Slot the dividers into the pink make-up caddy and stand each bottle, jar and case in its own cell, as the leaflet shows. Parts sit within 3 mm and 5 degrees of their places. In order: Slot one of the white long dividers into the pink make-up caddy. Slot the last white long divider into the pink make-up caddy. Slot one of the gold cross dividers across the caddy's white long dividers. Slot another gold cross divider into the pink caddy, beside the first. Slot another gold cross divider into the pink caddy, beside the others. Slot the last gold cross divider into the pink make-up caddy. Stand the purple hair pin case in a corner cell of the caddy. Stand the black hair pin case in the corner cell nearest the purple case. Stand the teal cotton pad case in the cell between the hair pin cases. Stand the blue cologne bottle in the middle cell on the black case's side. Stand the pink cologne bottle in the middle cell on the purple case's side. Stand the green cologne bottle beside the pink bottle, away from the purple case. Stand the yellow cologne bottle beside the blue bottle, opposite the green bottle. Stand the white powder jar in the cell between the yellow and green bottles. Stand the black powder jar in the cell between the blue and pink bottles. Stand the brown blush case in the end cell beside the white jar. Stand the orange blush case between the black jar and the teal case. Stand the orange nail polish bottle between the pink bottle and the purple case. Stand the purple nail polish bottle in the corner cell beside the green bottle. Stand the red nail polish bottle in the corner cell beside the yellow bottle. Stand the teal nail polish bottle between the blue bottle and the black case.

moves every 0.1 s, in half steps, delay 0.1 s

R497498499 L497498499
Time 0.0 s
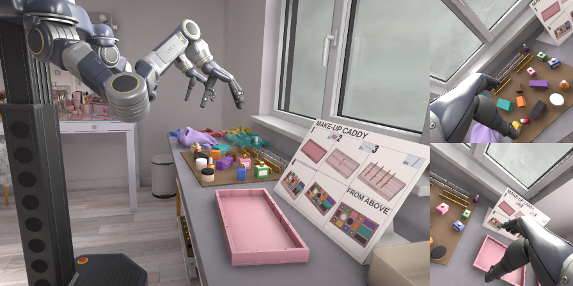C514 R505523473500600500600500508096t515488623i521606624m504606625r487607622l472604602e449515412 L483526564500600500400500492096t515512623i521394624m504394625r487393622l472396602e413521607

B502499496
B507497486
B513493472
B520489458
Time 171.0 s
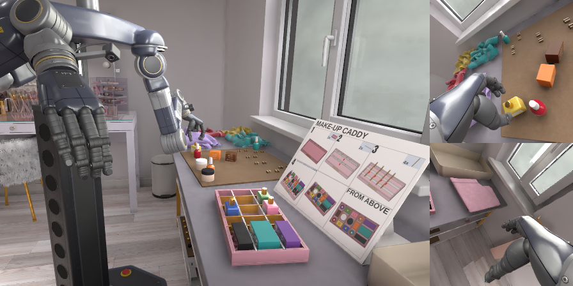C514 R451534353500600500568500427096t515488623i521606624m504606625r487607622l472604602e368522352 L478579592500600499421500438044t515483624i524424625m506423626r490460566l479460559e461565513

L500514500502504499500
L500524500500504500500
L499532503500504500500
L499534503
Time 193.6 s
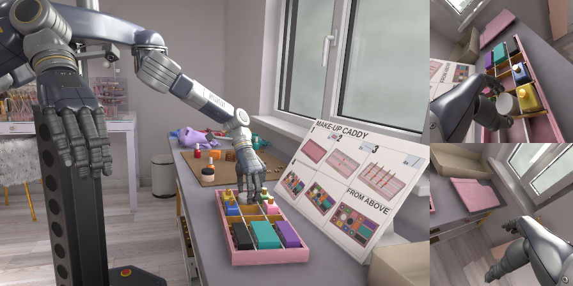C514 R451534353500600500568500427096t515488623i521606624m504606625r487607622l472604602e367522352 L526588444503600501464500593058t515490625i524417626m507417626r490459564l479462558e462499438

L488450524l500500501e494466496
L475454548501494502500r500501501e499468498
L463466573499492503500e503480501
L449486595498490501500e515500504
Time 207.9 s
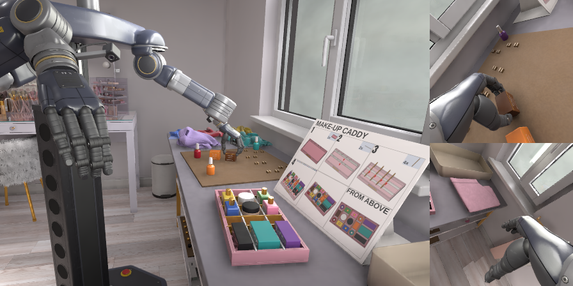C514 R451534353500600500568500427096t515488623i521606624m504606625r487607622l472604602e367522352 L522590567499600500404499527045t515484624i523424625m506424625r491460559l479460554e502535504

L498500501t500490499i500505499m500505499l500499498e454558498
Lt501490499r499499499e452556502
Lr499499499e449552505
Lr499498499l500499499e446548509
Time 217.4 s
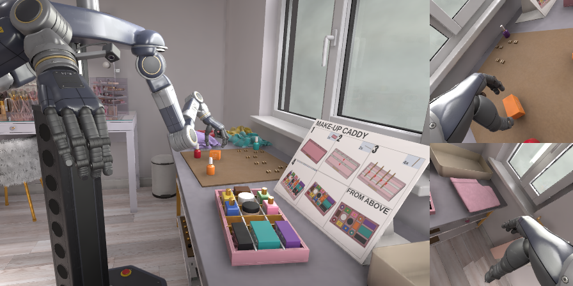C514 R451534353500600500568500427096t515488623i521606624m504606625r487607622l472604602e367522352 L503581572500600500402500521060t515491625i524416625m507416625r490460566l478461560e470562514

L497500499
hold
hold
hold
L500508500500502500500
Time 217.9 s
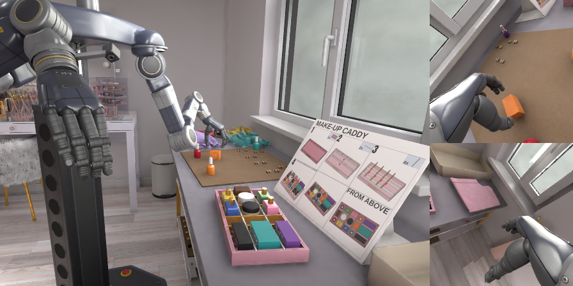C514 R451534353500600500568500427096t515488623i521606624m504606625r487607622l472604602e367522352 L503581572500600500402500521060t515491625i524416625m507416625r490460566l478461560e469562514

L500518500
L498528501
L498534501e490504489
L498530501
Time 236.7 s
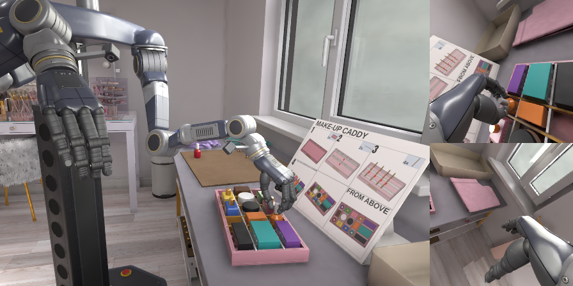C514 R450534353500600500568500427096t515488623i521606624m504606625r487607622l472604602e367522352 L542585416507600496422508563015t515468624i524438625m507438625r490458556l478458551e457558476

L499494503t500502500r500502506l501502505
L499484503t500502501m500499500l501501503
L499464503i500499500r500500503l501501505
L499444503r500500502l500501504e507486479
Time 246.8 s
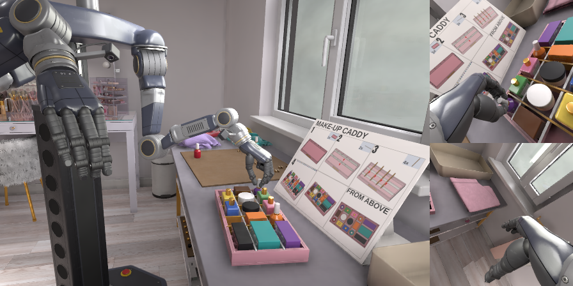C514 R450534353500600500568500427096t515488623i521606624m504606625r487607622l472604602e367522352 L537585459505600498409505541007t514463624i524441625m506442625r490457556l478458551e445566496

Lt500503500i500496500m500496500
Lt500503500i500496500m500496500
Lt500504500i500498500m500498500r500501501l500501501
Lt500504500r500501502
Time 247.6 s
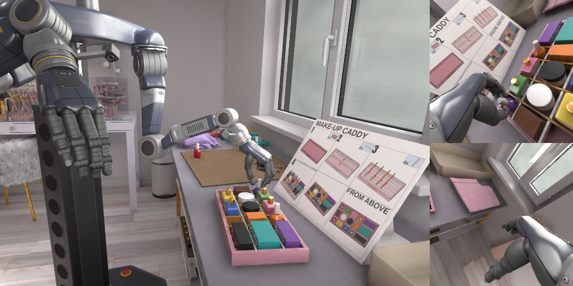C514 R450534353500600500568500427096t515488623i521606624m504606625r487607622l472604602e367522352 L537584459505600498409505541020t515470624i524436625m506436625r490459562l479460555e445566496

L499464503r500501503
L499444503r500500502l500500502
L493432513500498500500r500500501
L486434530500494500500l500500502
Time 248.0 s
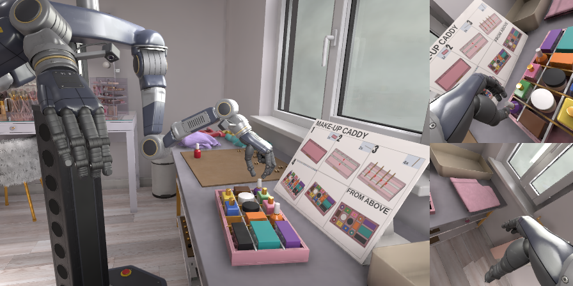C514 R450534353500600500568500427096t515488623i521606624m504606625r487607622l472604602e367522352 L537575460505600498409506541020t515470624i524436625m507436625r490460566l478460557e448566493

L473450554501490502500
L462472580501486502500l501500501
L452490600499482503500
L445502613499480503500
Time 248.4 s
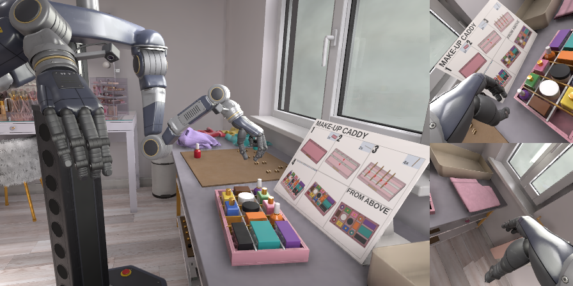C514 R450534352500600500568500427096t515488623i521606624m504606625r487607622l472604602e367522352 L530566473505600498406505532020t515470624i524436625m507436625r490460566l479460559e448566494

L443508618499478503500
L441508619501478502500
L441508619501478502500
L443508618499478503500e421484575
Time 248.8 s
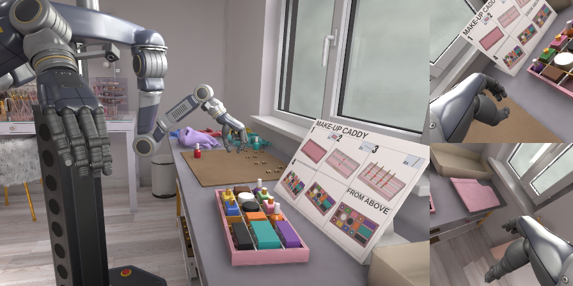C514 R450534353500600500568500427096t515488623i521606624m504606625r487607622l472604602e367522352 L518567500504600499401504516020t515470624i524436625m507436625r490460566l479460559e435568511

L442508616499478503500e417474562
L442508616501478502500e417470540
L442510616501478502500e423470516
L442510616501478502500e437472500
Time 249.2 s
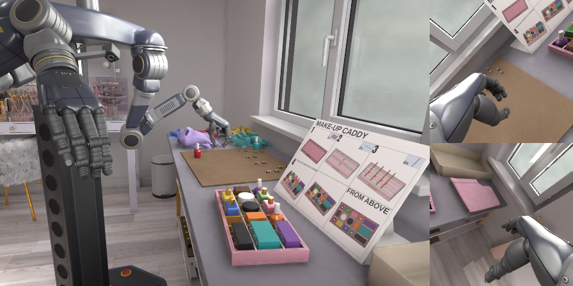C514 R450534353500600500568500427096t515488623i521606624m504606625r487607622l472604602e367522351 L503570529503600499400503497020t515470624i524436625m507436625r490460566l479460559e412561525

L443508618501478502500e451478491
L443508618501478502500e468484489
L442510616501478502500e481488494
L441510615501478502500e487490502
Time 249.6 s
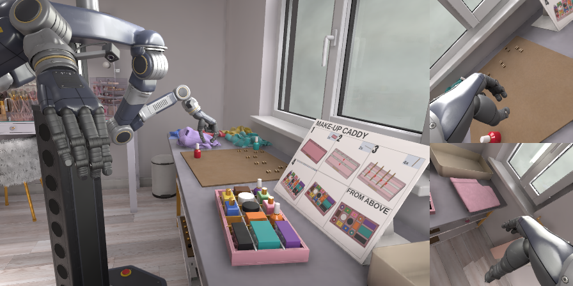C514 R450534353500600500568500427096t515488623i521606624m504606625r487607622l472604602e368522351 L492571552502600500402502482020t515470624i524436625m507436625r490460566l479460559e404557523

L447512605501482502500e491492509
L458516586501484502500e494492510
L471516562501488502500e496494506
L484514535501494502500
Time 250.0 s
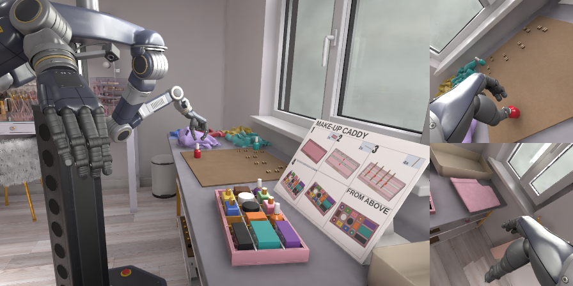C514 R450534353500600500568500427096t515488623i521606624m504606625r487607622l472604602e367522352 L482574573501600500405500469020t515470624i524436625m507436625r490460566l479460559e402555524

L492510515
hold
L498502501500498500500
hold
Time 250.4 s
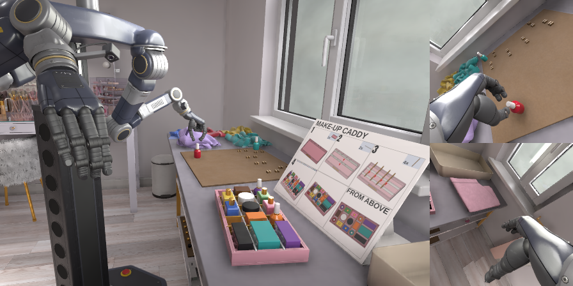C514 R450534353500600500568500427096t515488623i521606624m504606625r487607622l472604602e367522352 L480576576500600500406500467020t515470624i524436625m507436625r490460566l479460559e401555525

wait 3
L500500500
hold
L500500500
hold
hold
L500508500
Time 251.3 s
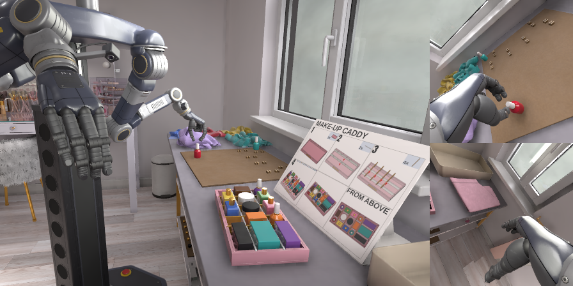C514 R450534353500600500568500427096t515488623i521606624m504606625r487607622l472604602e367522352 L480576576500600500406500466020t515470624i524436625m507436625r490460566l479460559e401555524

L500518500
L501530502
L500536500
L500530500
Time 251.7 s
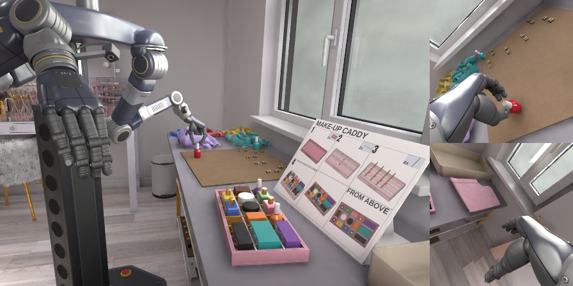C514 R450534353500600500568500427096t515488623i521606624m504606625r487607622l472604602e367522352 L481581576500600500406500466020t515470624i524436625m507436625r490460566l479460559e402556522

L500520500
hold
L499502503502500499500
hold
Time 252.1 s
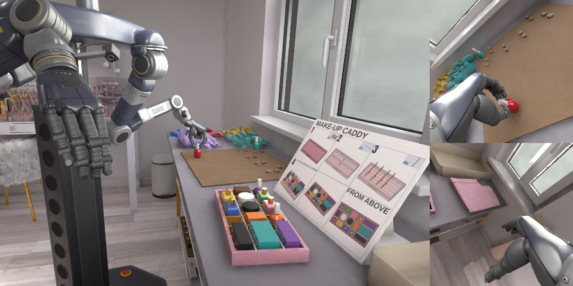C514 R450534353500600500568500427096t515488623i521606624m504606625r487607622l472604602e367522352 L481585576500600500406500466020t515470624i524436625m507436625r490460566l479460559e402557520

hold
Lt500497500i500503500m500503500
Lm500504500
Lt500497500i500504500m500504500
Lt500497500i500504500m500504500
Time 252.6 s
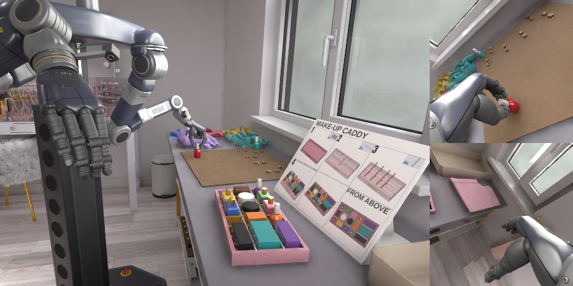C514 R450534353500600500568500427096t515488623i521606624m504606625r487607622l472604602e367522352 L481585576500600501406500466015t515468624i524438625m507438625r490460566l479460559e402557519

Li500504500m500504500
Lt500497500
Lt500496499i499501500m500502499
Lt501488496i499504498m499505497r500500497l500500498
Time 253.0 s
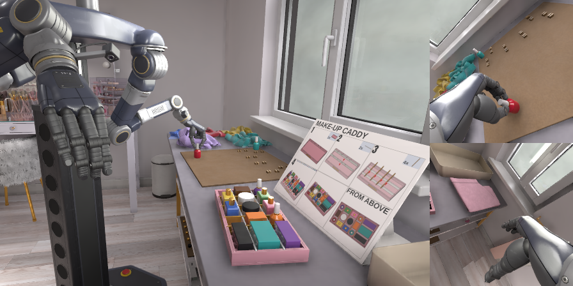C514 R450534353500600500568500427096t515488623i521606624m504606625r487607622l472604602e367522352 L481585576500600501406500466009t515466624i524442625m507442625r490460566l479460559e402557519

L500498500t501488496
L500488500t501488496i499505498m499506497r500500497l501500497
L501478497500502500500t501487495i498507498m500507497r500500497
L512466483500504500500t501486495r500500497l501500498
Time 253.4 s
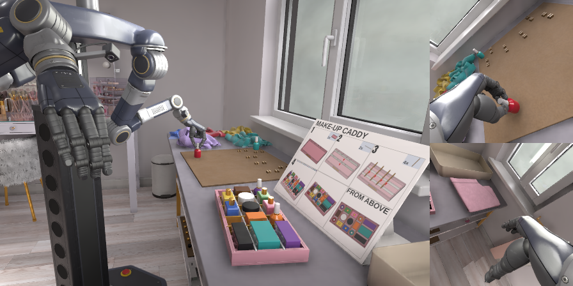C514 R450534353500600500568500427096t515488623i521606624m504606625r487607622l472604602e367522352 L481584576500600501406500467006t516463623i524442625m506443624r490460563l479460557e402557520

L528458466500508500500t501485495i499509497m500508497r500500497l500500498
L545460444499512498500r500500497l500500498
L560466423497516499500t501484494i498509496m500509496l500500498
L570472409498520501500t501483493i498509496r500499497l500499498
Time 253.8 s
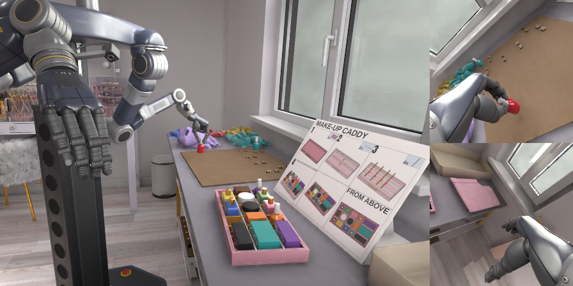C514 R450534353500600500568500427096t515488623i521606624m504606625r487607622l472604602e367522352 L487575568501600501404501472005t516463623i524443625m506443625r490460560l479460554e404557524

L576478401499520498500t501481492i498510496m499510495
L577480399499520498500t501482493l500499499
L570480395499522498500t501483494m499510496r499499499l500499499
L555484392499522498500
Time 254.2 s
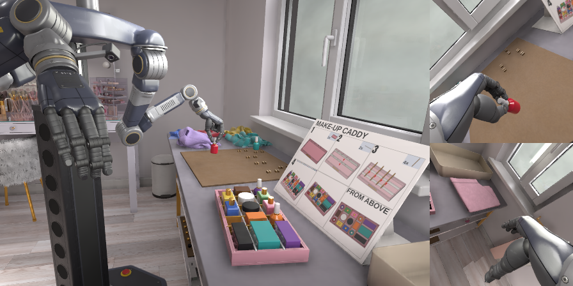C514 R451534353500600500568500427096t515488623i521606624m504606625r487607622l472604602e367522352 L503570546501600500401501487004t516462623i524443625m506443625r491459557l479459552e415561529

L537490387499522498500t501484494i498509497m500509496r499498499
L518492379498522496500t500485494i498508497m500508496
L504496375498522496500t500487495m500507496
L496498372501522497500t500488496i498507498m500506497
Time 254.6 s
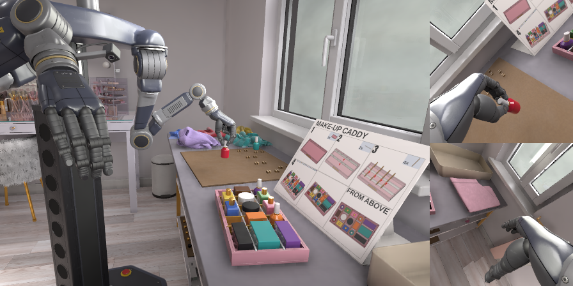C514 R451534353500600500568500427096t515488623i521606624m504606625r487607622l472604602e367522352 L512568520502600499400502505004t515463623i524443625m506444625r490457556l478458551e425564528

L493498371499522498500t500488496e532508493
L493500371499522498500
L493500371499522498500t500489496
L494500373499522498500i499506498m500505498
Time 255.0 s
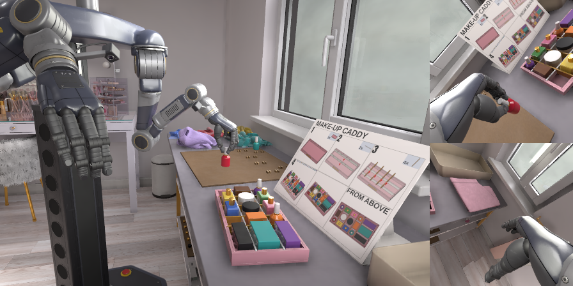C514 R451534353500600500568500427096t515488623i521606624m504606625r487607622l472604602e367522352 L512568491503600499402503521005t515463624i524444625m506443625r490457556l478458551e431566525

L493502378499520498500t500490497
L494506395499518498500
L495510420499514498500i498505498
L497510450497510499500
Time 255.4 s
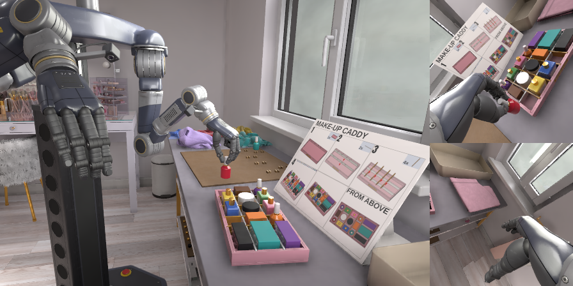C514 R451534352500600500568500427096t515488623i521606624m504606625r487607622l472604602e367522352 L510568464504600499407504536005t515464624i524444625m506443625r490457556l478458551e437568510

L497510477t500491497
L498506492500502500500i499505498
hold
hold
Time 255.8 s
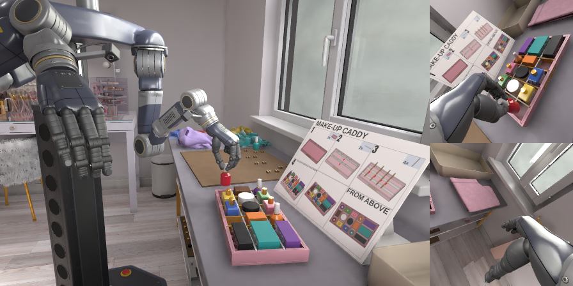C514 R450534353500600500568500427096t515488623i521606624m504606625r487607622l472604602e367522352 L510571456504600499409505541006t515464624i523443625m506443625r490457556l478458551e437568508

hold
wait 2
L498498505
hold
hold
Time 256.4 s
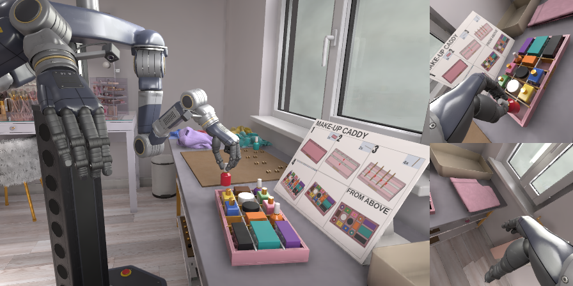C514 R450534353500600500568500427096t515488623i521606624m504606625r487607622l472604602e367522352 L510570456504600499409505541006t515464624i523443625m506443625r490457556l478458551e437568508

hold
L499506503
L499516503
L501528502
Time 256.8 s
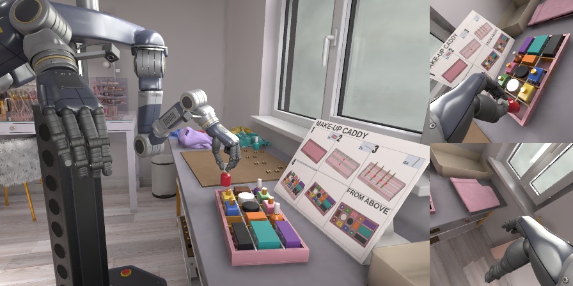C514 R450534352500600500568500427096t515488623i521606624m504606625r487607622l472604602e367522352 L510572456504600499409504541006t515464624i523443625m506443625r490457556l478458551e437568509

L500538500
L498542501
L499540503
L499530503
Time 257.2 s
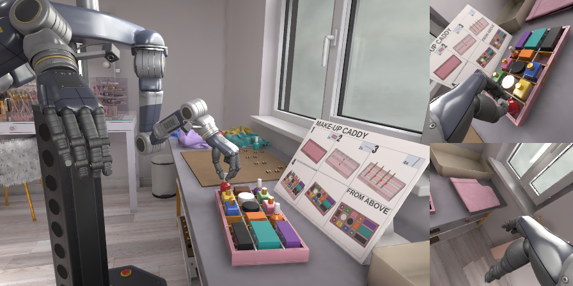C514 R450534353500600500568500427096t515488623i521606624m504606625r487607622l472604602e367522352 L510580456504600499409504541006t515464624i523444625m506443625r490457556l478458551e436568516

L498520501
L498512501t500494498i499504499m500503499
L499506503
L499502503
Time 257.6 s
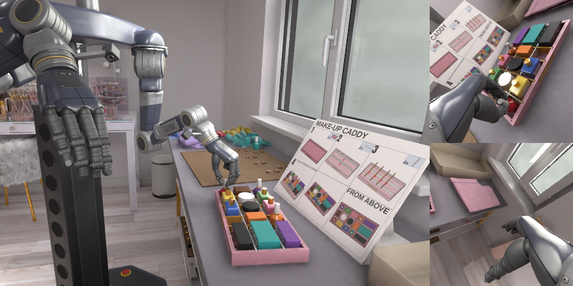C514 R450534353500600500568500427096t515488623i521606624m504606625r487607622l472604602e367522352 L510584456504600499409505541006t515464624i523443625m506443625r490457556l478458551e436567521

Lt500493498
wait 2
Lt500497499i500502499m500502499
Lt500501500i500501500m500501500
Lt500502500i500498500m500498500
Lt500502500i500497500m500497500
Lt500503500i500496500m500495500
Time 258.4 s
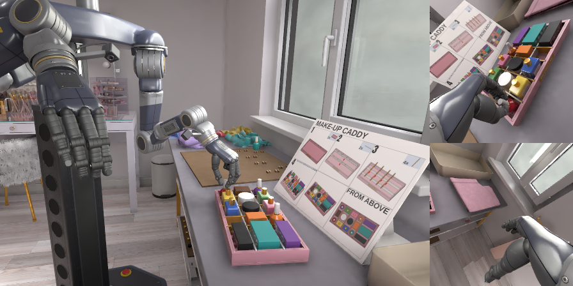C514 R450534353500600500568500427096t515488623i521606624m504606625r487607622l472604602e367522352 L510585456504600499409504541010t515467624i524442625m506441625r490457556l478458551e436567521

Lt500504500i500494500m500494500r500501502l500501501
Lr501503503l500501504
Lr500502506l500501503
L499494503r500501504l501501505
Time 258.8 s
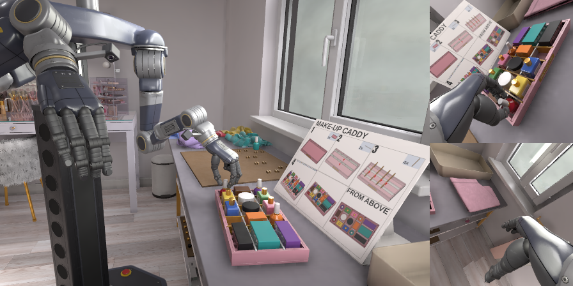C514 R450534353500600500568500427096t515488623i521606624m504606625r487607622l472604602e367522352 L510585456504600499409504541020t515470624i524436625m506436625r490460560l478460554e436567521

L499484503
L502468504500498500500m501500500r500500502l501501504
L505454511r500500502
L512450528500494500500r500500502
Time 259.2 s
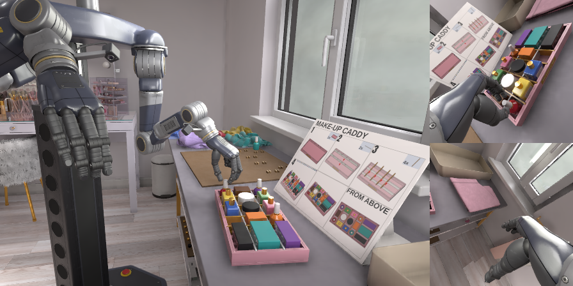C514 R450534353500600500568500427096t515488623i521606624m504606625r487607622l472604602e367522352 L510580457504600499408505540020t515470624i524436625m506436625r490460563l479461558e436567518

L523454551500488500500r500500502l500500501
L537468573500484500500r500500502
L548484595499478503500
L554494607499474503500
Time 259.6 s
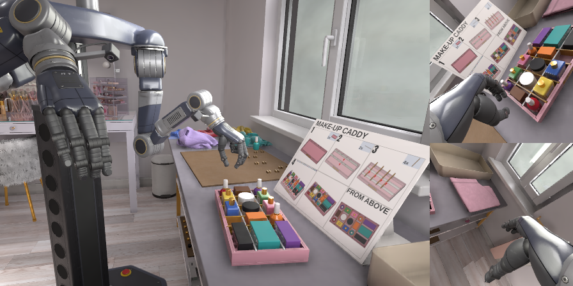C514 R450534352500600500568500427096t515488623i521606624m504606625r487607622l472604602e367522352 L517571470504600499405504530020t515470624i524436625m507436625r490460566l479461560e437568510

L556500611500474500500e512498452
L555500613500474500500e523494439
L549500614500474500500e539490436
L544500619500472500500e554488442
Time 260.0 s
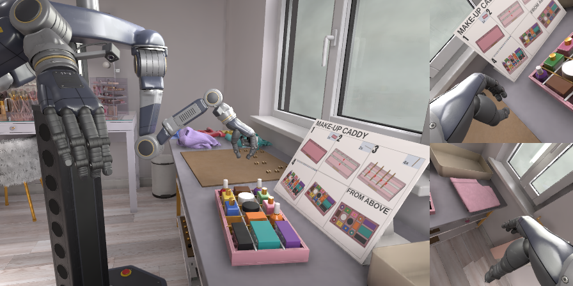C514 R450534353500600500568500427096t515488623i521606624m504606625r487607622l472604602e367522352 L530571494503600499401503510020t515470624i524436625m507436625r490460566l479461560e440567499

L538502620500472500500e563484452
L532502622500474500500
L528502622503474501500
L526502623503472501500
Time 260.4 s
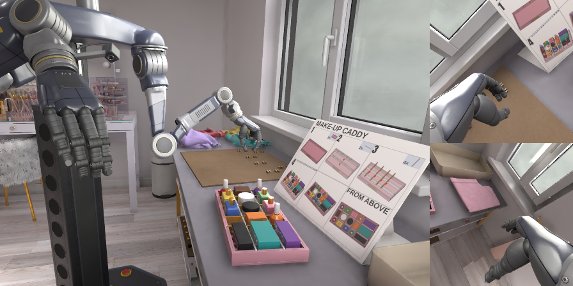C514 R451534353500600500568500427096t515488623i521606624m504606625r487607622l472604602e367522352 L538571521502600498401502490020t515470624i524436625m507436625r490460566l479461560e454563488

L526500623500472500500
L526500623500472500500
L527502625503474501500e583464528
L527502625503474501500e579462537
